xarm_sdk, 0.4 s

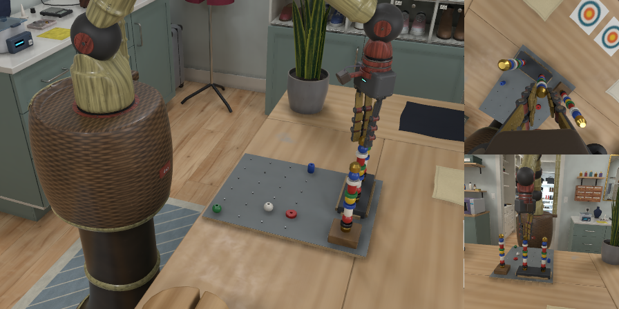R 734 43 231, 0 0 -100, 64 -76 0, 22. Base. Camera 801 -1042 833, -30 79 -53, 94 35 0
arm.set_servo_cartesian([733.7, 42.7, 231.0, -179.8, 0.1, 40.1])
arm.set_gripper_position(145)
base.move(0.0, 0.0, 0.0)

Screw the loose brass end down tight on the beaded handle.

arm.set_servo_cartesian([734.2, 43.0, 231.3, -179.9, 0.4, -12.7])
arm.set_gripper_position(0)
base.move(0.1, 0.1, 0.0)
